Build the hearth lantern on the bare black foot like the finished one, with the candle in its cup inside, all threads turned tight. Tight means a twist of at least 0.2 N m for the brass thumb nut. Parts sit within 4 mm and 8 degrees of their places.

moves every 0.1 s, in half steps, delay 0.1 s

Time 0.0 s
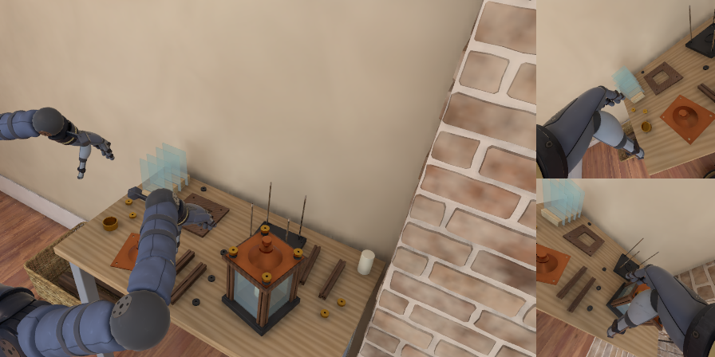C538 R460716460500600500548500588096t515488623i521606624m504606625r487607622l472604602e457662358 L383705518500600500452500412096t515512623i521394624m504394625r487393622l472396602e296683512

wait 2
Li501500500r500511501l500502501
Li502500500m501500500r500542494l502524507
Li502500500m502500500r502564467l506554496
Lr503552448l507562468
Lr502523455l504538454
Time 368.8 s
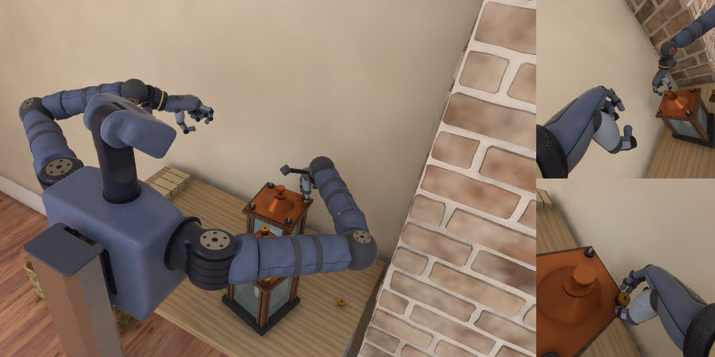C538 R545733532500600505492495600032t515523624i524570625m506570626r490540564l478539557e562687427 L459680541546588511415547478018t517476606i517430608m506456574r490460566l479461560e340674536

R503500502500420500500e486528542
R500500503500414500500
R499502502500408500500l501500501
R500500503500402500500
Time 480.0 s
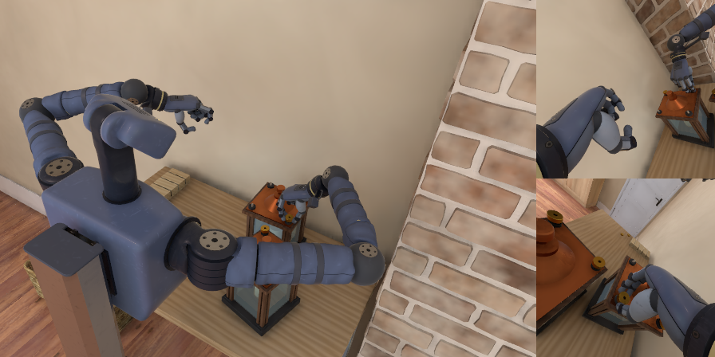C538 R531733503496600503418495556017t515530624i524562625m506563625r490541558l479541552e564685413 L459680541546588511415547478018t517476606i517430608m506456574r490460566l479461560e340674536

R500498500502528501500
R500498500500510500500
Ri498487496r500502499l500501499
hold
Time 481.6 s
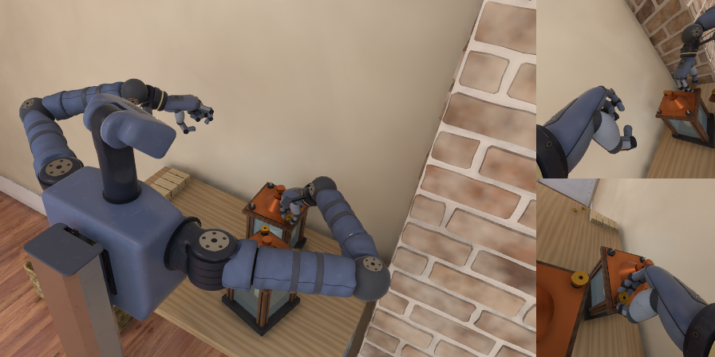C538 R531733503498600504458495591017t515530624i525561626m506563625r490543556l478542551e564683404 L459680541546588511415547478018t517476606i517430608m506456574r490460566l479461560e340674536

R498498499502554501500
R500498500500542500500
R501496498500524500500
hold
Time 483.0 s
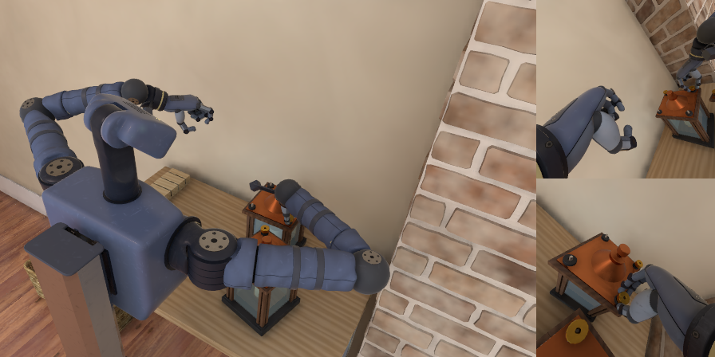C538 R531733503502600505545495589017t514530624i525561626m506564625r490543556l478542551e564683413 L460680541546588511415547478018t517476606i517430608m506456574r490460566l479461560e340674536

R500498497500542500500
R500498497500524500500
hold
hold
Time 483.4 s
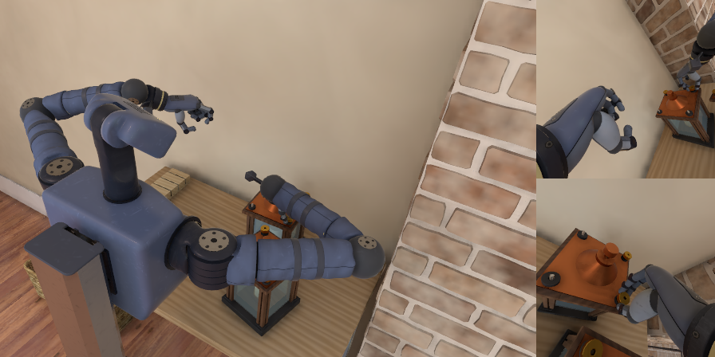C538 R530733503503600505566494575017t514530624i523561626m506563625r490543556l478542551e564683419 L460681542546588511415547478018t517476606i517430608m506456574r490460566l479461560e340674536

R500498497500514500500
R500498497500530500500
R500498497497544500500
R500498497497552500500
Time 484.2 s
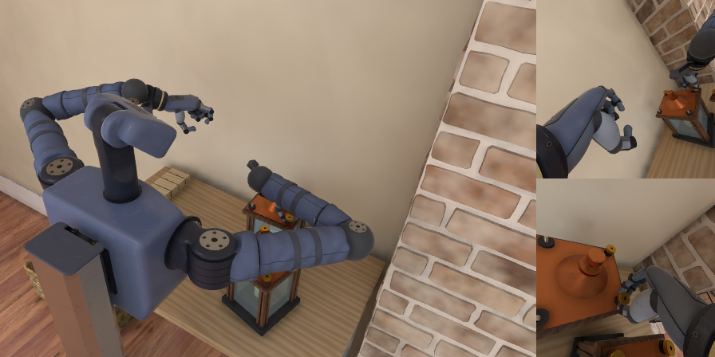C538 R530733503505600503593495538017t513530624i523561625m506564625r490543556l478542551e560685434 L460681542546588511415547478018t517476606i517430608m506456574r490460566l479461560e340674536

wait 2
Rt507522493i498488496m500486494
hold
Rt506517495i499491497m500489496
Rt502506499i499497499m499496499
Rt499499500i499501500m499501500
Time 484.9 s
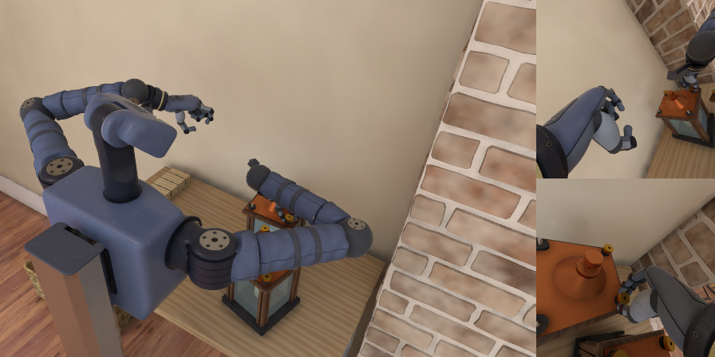C538 R530733503505600503593494536018t513530624i524561626m507564626r490543556l478542551e560684435 L460681541546588511415547478018t517476606i517430608m506456574r490460566l479461560e340674536

Rt500498500i499502500m499502500
Rt500497500i499503500m500503500
Rt500496499i500503499m500503499
Rt501495500i500508499m500505499r500498504l500498503
R501500498i500508499m500503499r500499504l501497505
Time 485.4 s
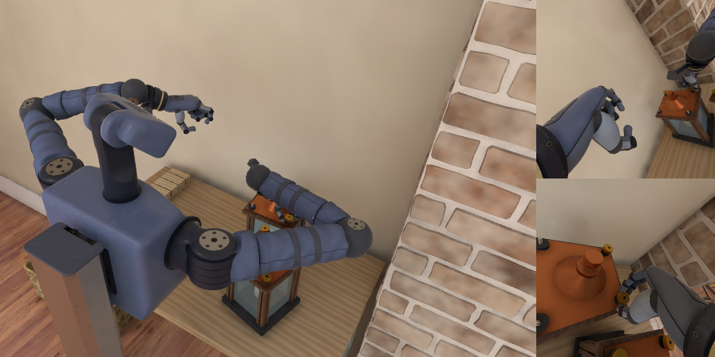C538 R530732503505600502593494536026t513526624i523566625m506568626r490543556l478542551e560684435 L460680541546588511415547478018t517476606i517430608m506456574r490460566l479461560e340674536

Rt502498501i500506500r500498507l501497505
Ri500501500l501499504
R500500500500496500500i500498500r500500504l500500504
R500500500500478500500r500500502
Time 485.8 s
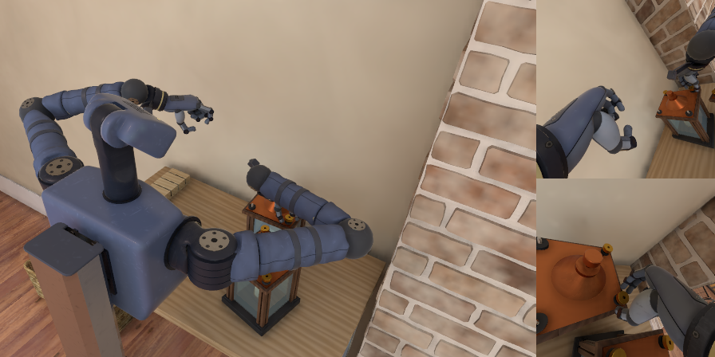C538 R530732503505600502593494536034t515523624i523573625m506571625r490541562l479539556e560684434 L460680541546588511415547478018t517476606i517430608m506456574r490460566l479461560e340674536

R500500500500454500500r500500502
R500500497500430500500
R501498496500414500500r500500502l501500501e517488400
R502498497500408500500
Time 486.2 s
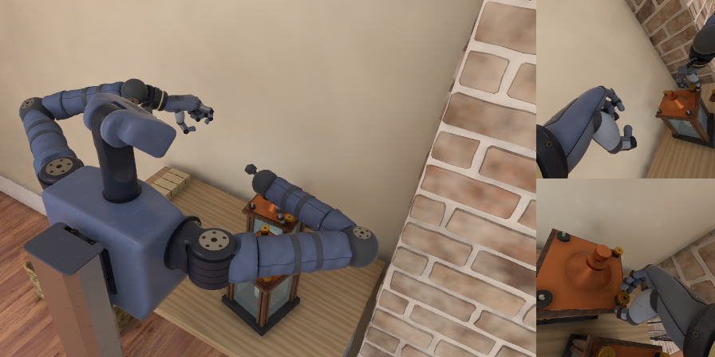C538 R530733503504600504571495570033t515523624i523571625m506571625r490541565l478539559e564683419 L459680541546588511415547478018t517476606i517430608m506456574r490460566l479461560e340674536

R501498498500406500500
R501498498502412501500
R502498501502418501500e498486449 Le500500500
R503498502502428501500
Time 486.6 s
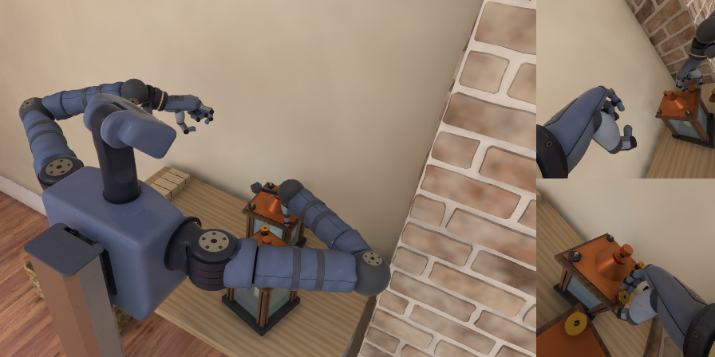C538 R531733502502600504519495598033t515523624i523571625m506571625r490541566l479539560e564682405 L460680541546588511415547478018t517476606i517430608m506456574r490460566l479461560e340674536

R503498502502438501500
R502500501502456501500
hold
hold
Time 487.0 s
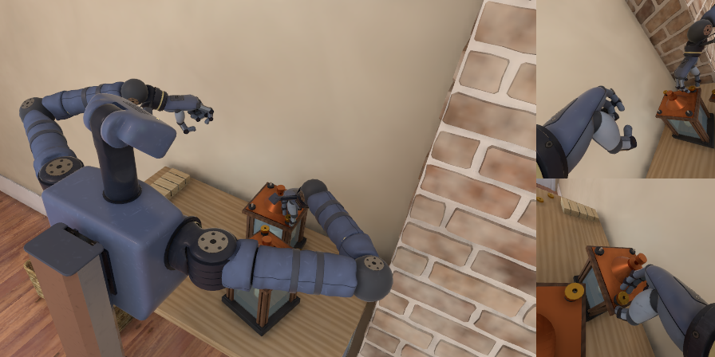C538 R531732503499600505473495596033t515523624i523571625m506571625r490541566l479539560e564681402 L460680541546588511415547478018t517476606i517430608m506456574r490460566l479461560e340674536

hold
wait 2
R498502499
hold
hold
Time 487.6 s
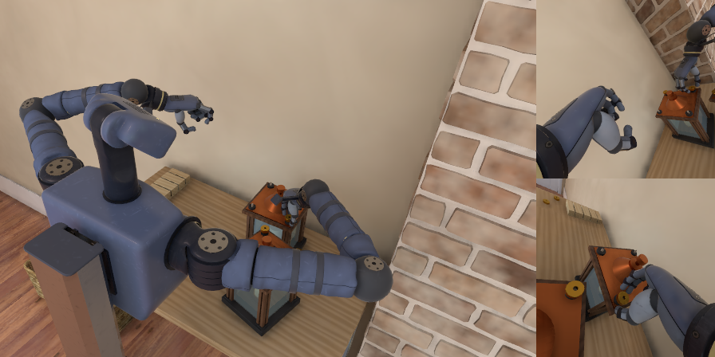C538 R531733503499600505473494596033t515523624i523571625m506571625r490541566l479539560e564681402 L460680541546588511415547478018t517476606i517430608m506456574r490460566l479461560e340674536

Rt500501500i500501500
Rt500505500i500496500m500496500
hold
Rt500505500m500496500
Rt500505500i500496500m500496500
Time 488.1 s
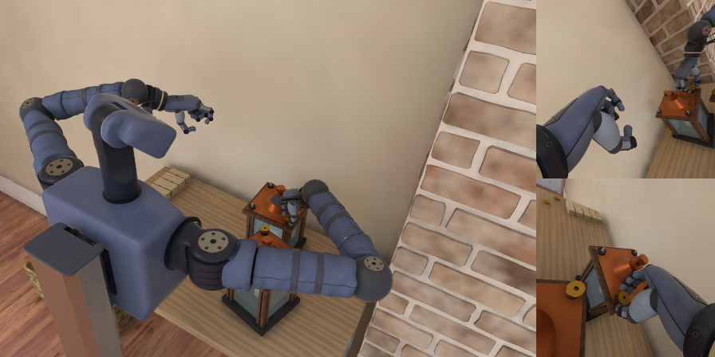C538 R531733503499600505473495596025t515527624i523568625m506568625r490541566l479539560e564681402 L460680541546588511415547478018t517476606i517430608m506456574r490460566l479461560e340674536

Rt500504500m500496500
Rt500499500i500496500m500501500
Rt500501499i500501500m500499499
Rt501516495i499494498m500493497r500500498l500500498
Rt503529489i498489496m499487495r500500497
Rt502522493i499491498m500490497l501500497
R500498500500510500500t502523492i499490497m500489496r500500497
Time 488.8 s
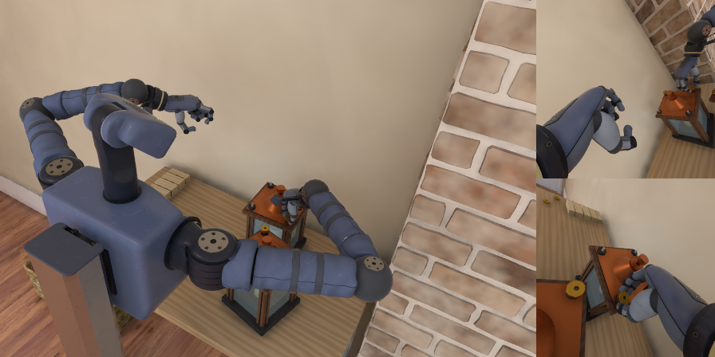C538 R531733503499600505473495596019t515531624i523564625m506565625r490541565l479539558e564681402 L460680541546588511415547478018t517476606i517430608m506456574r490460566l479461560e340674536

R499498502500530500500t503524491i499489496m500488495r500500497l501500497
R499500502500530500500i498489496
R499498502500516500500i498490497r500500497l500500498
R502498501t506527489i498489496m499486494l500500498
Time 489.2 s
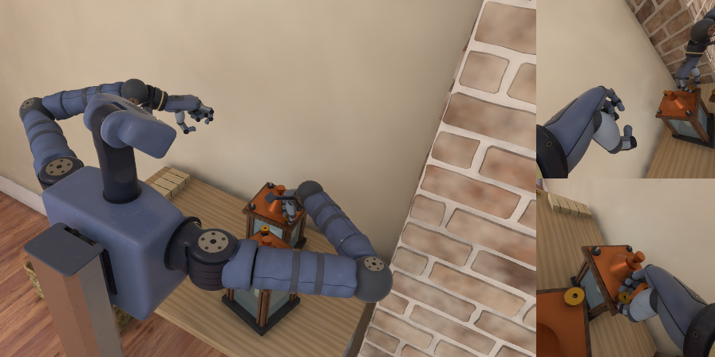C538 R531733503499600505487495599017t513532624i524563624m506565625r490541561l479539555e564681402 L459680541546588511415547478018t517476606i517430608m506456574r490460566l479461560e340674536

Rt507530487i497487496m499484494r500500497l500500498
Rt508534485i497485495m500483493l500501498
Rr500501498l500501498
hold
R500500500500510500500r499501499l500501499
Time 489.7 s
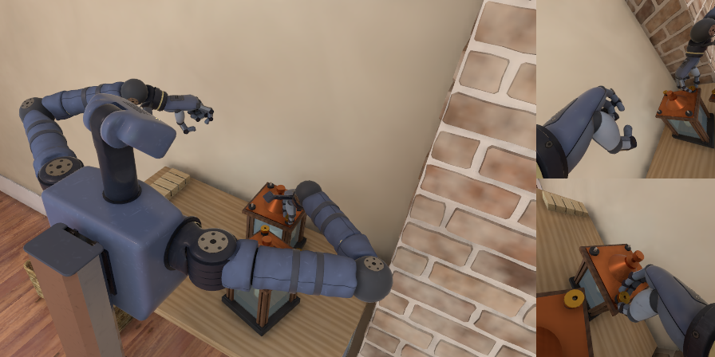C538 R531733503499600505489495599017t513532624i524563625m506565625r490541558l479540552e564681402 L459680541546588511415547478018t517476606i517430608m506456574r490460566l479461560e340674536

R499500502500528500500
R499500502500528500500t509533484i497484494r499501499l500501499
R500500500500514500500
hold
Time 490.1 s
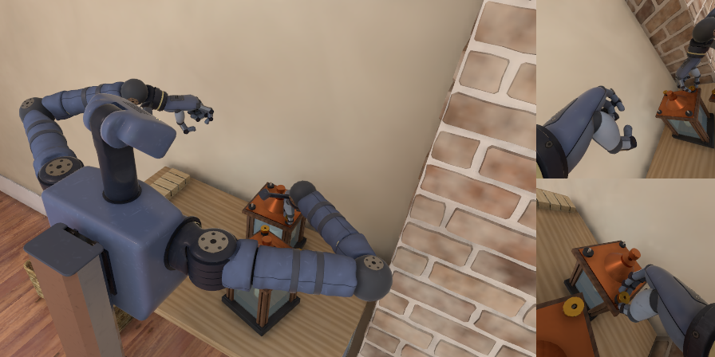C538 R530733503500600505503495600017t511532624i525563625m507565625r490542557l478541551e564681403 L459680541546588511415547478018t517476606i517430608m506456574r490460566l479461560e340674536

hold
R500500500500512500500t512533484m498482491r500501499
R500500500500522500500
R500498500500518500500
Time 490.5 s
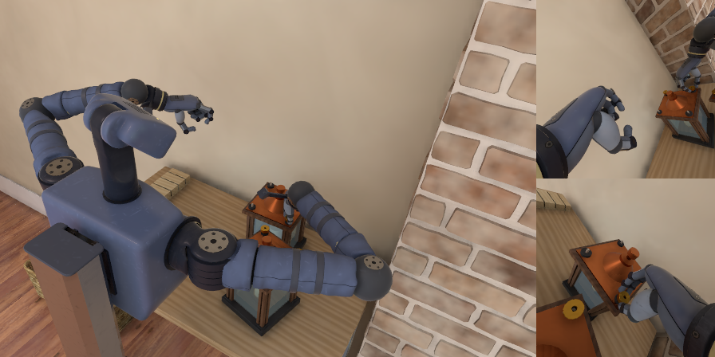C538 R531733503500600505508495600016t512533624i525563625m507565625r490542556l478542551e564681403 L460680541546588511415547478018t517476606i517430608m506456574r490460566l479461560e340674536

hold
Rt512533484i496484494m499483492
hold
hold
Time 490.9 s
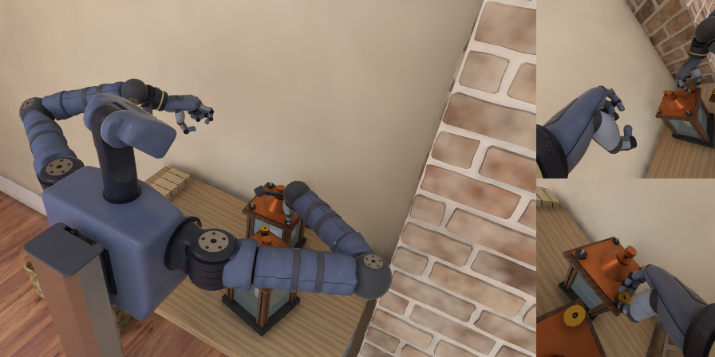C538 R530733502501600505515495599016t513533624i525563625m506565625r490543556l478542551e564682404 L460680541546588511415547478018t517476606i517430608m506456574r490460566l479461560e340674536

hold
hold
R500498503e500492503 Le500500500
hold
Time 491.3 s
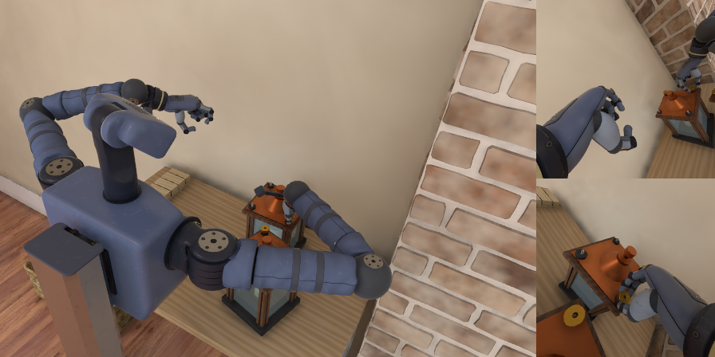C538 R531733502501600505515495599016t514533624i525563625m506565625r490543556l478542551e564681404 L460680541546588511415547478018t517476606i517430608m506456574r490460566l479461560e340674536

hold
hold
R500498503500518500500t512534484
R500498503500534500500
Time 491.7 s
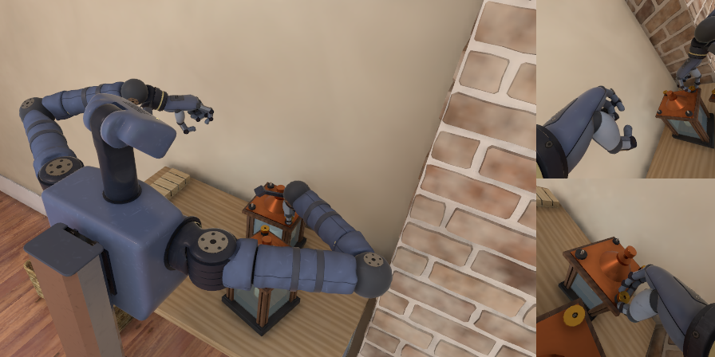C538 R531733503501600505516495599016t514532624i525563625m506564625r490543556l478542551e564681404 L460680541546588511415547478018t517476606i517430608m506456574r490460566l479461560e340674536

R500498503500526500500
hold
hold
R500498500500518500500
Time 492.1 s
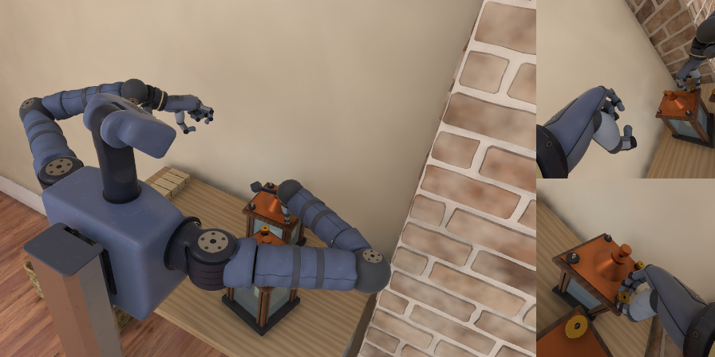C538 R531733503501600505530495595016t514532624i525563625m506564625r490543556l478542551e564681407 L459680541546588511415547478018t517476606i517430608m506456574r490460566l479461560e340674536

R499498502500534500500
R500498503501526498500t512533484i496482493
hold
hold
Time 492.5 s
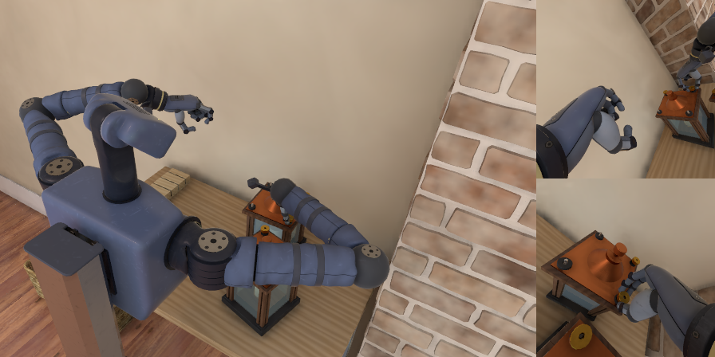C538 R530733503502600505544495589016t514532624i525563625m506564625r490543556l478542551e564681411 L459680541546588511415547478018t517476606i517430608m506456574r490460566l479461560e340674536

R502498501500502500500
hold
hold
R502498501500520500500
R500498503500534500500
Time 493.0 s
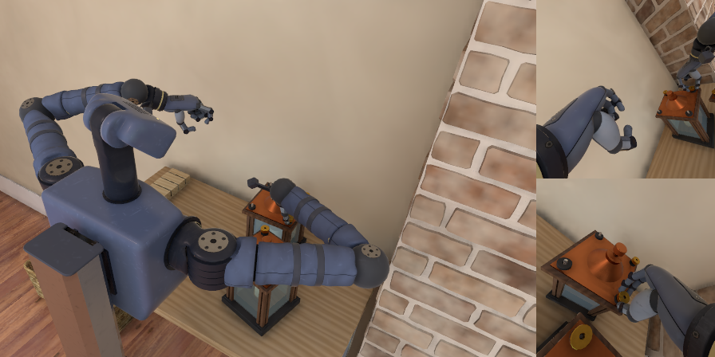C538 R530733503502600505549495587016t514532624i525563625m506564625r490543556l478542551e564681413 L459680541546588511415547478018t517476606i517430608m506456574r490460566l479461560e340674536

R499498502500526500500
hold
Rt514534484
hold
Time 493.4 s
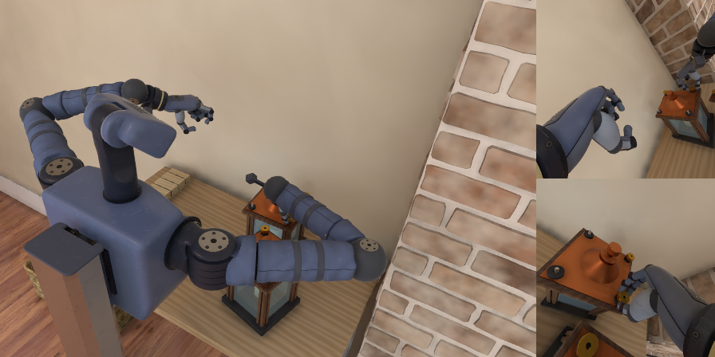C538 R530733503503600504558495581016t514532624i525563625m506564625r490543556l478542551e564682416 L460680541546588511415547478018t517476606i517430608m506456574r490460566l479461560e340674536

hold
R500498500500512500500e499492514
R500498500500522500500
R499498502500518500500t515534483i495481492
R499498502
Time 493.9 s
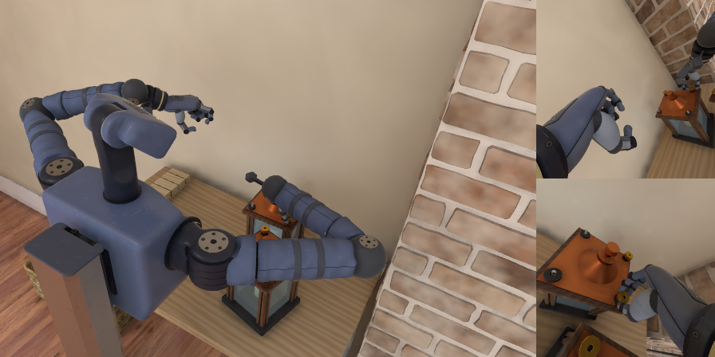C538 R531733503503600504564495577016t514532624i525563625m506564624r490543556l478542551e564681418 L460680541546588511415547478018t517476606i517430608m506456574r490460566l479461560e340674536

hold
hold
R499498502500514500500
R499498502500524500500
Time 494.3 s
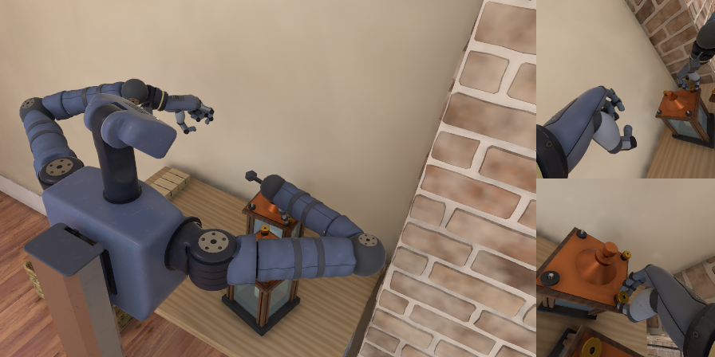C538 R531733503503600504567495574017t514532624i523564625m506563624r490543556l478542551e563681420 L460680541546588511415547478018t517476606i517430608m506456574r490460566l479461560e340674536

R499498502501518498500
Ri498482493m499485493
hold
hold
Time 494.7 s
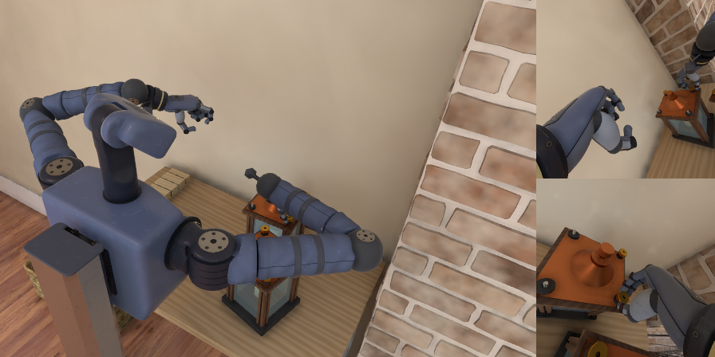C538 R531733503504600504573494568017t514532624i523564625m506563624r490543556l478542551e563681422 L460680541546588511415547478018t517476606i517430608m506456574r490460566l479461560e340674536

R499498502500514500500
R498498503500524500500
R498498503500518500500
Rt516535483i497481493m501486494
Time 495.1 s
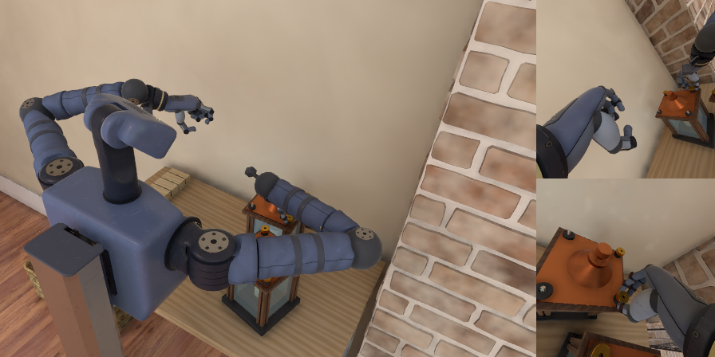C538 R531733503504600504579494562016t514532624i523564625m505563624r490543556l478542551e563682425 L460680541546588511415547478018t517476606i517430608m506456574r490460566l479461560e340674536

hold
hold
R498498503500514500500
R498498503500524500500
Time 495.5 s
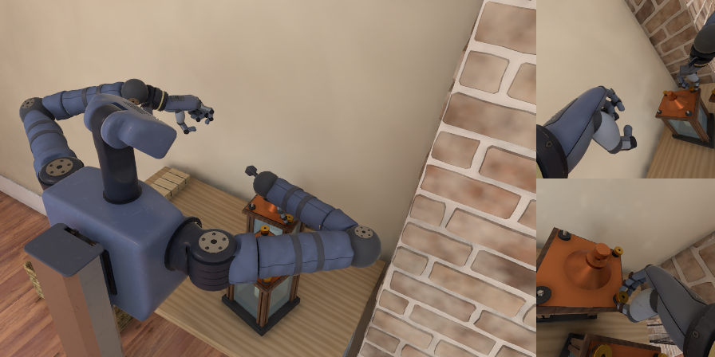C538 R531733502505600503582494557017t514532624i524564625m507563625r490543556l478542551e562682427 L460680541546588511415547478018t517476606i517430608m506456574r490460566l479461560e340674536

R498498503500518500500
hold
hold
Rt513527489i497485495m499489495
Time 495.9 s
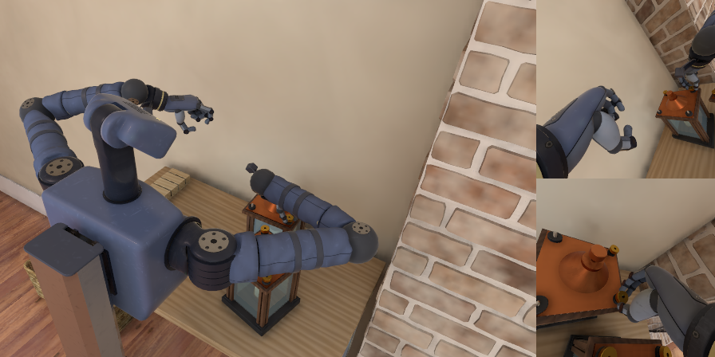C538 R531732502505600503586494551017t514532624i524564625m507563625r490543556l478542551e562682429 L460680541546588511415547478018t517476606i517430608m506456574r490460566l479461560e340674536

Rt505509498i499495499m500496499
Rt500499500i500501500m500501500
Rt501498500i500502500m500502500
Rt502498500i500504500m500503500
Rt502497500i500504500m500504500
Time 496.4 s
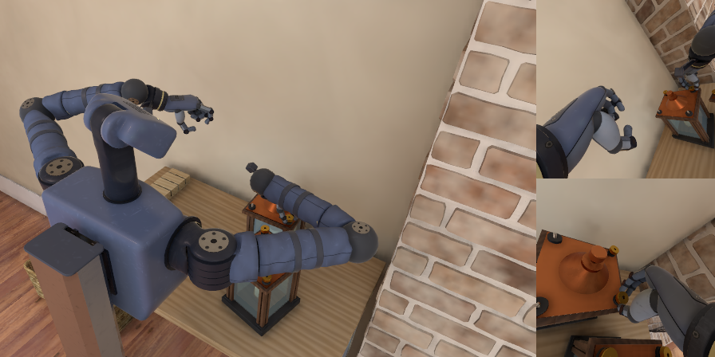C538 R531732503505600503586494551021t511529624i524565625m507565625r490543556l478542551e562682430 L460680541546588511415547478018t517476606i517430608m506456574r490460566l479461560e340674536

Rt502493500i500506500m500507500r500498504l500499504
Rt502493500i500503500m500504500r500499504l500499503
R500502500t502496500r500498507l501498506
Rt501500500l500500503
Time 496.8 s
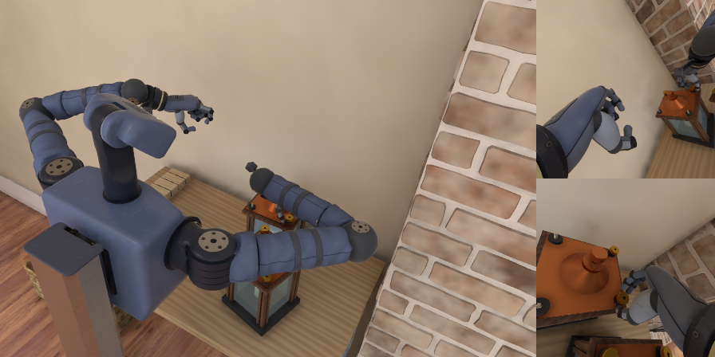C538 R530732503505600503586494550034t514522624i524571625m507571625r490541559l478541554e562682430 L459680541546588511415547478018t517476606i517430608m506456574r490460566l479461560e340674536

R500500500500496500500r500500504l500500503
R500500500500472500500r500500502l500500502
R500500497500444500500r500500502e513490435
R501500496499418502500r500500502
